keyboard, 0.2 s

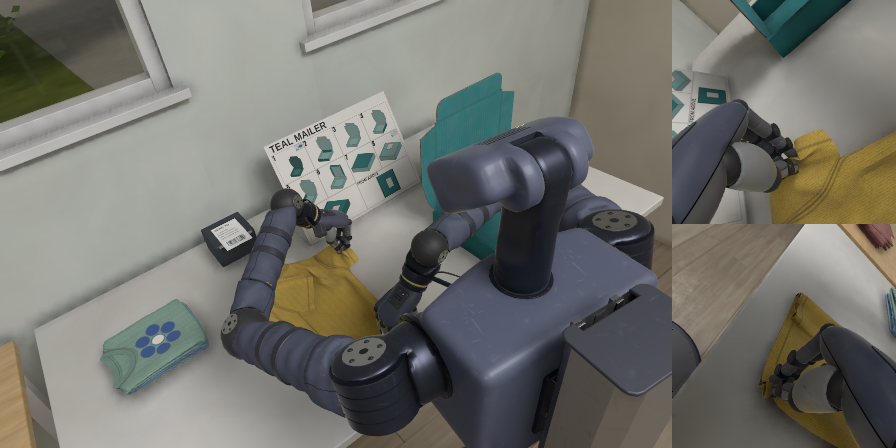R 20 867 637, 3 100 2, -82 4 -57, 0, tips 14 42 125, 22 52 126, 7 53 126, -13 47 122, -28 49 109. L -105 828 907, 1 100 1, -82 2 -57, 0, tips 16 -41 125, 22 -55 127, 4 -49 126, -13 -47 122, -28 -49 110. Base. Camera 902, -9 63 77, 99 14 0

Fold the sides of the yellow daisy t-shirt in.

R> a4 r5 s2 i2 l2 L> a18 r18 s7 i2 l2
